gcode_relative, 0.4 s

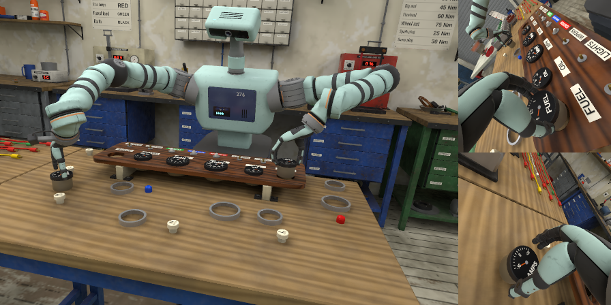R 599 -387 54, -1 0 -100, -66 -75 0, 75, tips 13 -5 104, 20 83 105, 5 83 105. L 434 232 106, -2 0 -100, -24 97 0, 51, tips 13 -9 105, 20 -72 105, 6 -71 105. Base. Camera 1295 215 390, -94 -17 -30, -20 98 6

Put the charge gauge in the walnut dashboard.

T1 G91 G1 X0.2 Y0.4 Z-7.0 A0.0 B0.0 C0.0 S74.5
T2 G91 G1 X-0.3 Y-0.2 Z-28.4 A0.0 B0.0 C0.0 S35.5
T2 M100 (thumb) 0.0 -1.0 -0.4
